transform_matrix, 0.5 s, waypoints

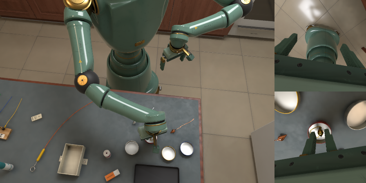R 604 -193 812, 0 0 -100, -19 -98 0, 22. L 338 90 853, 0 1 -100, -1 -100 -1, 110. Camera 771 -360 1683, -40 23 -89, 48 88 1
right matrix: 0.982 -0.188 -0.002 0.604 -0.188 -0.982 -0.004 -0.193 -0.001 0.004 -1.000 0.812; gripper: 0.022
left matrix: 1.000 -0.009 -0.002 0.338 -0.009 -1.000 0.008 0.090 -0.002 -0.008 -1.000 0.853; gripper: 0.110

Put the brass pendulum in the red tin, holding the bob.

right matrix: 0.982 -0.189 -0.002 0.604 -0.189 -0.982 -0.001 -0.193 -0.002 0.001 -1.000 0.900; gripper: 0.090
left matrix: 1.000 0.000 -0.001 0.338 0.000 -1.000 0.001 0.089 -0.001 -0.001 -1.000 0.852
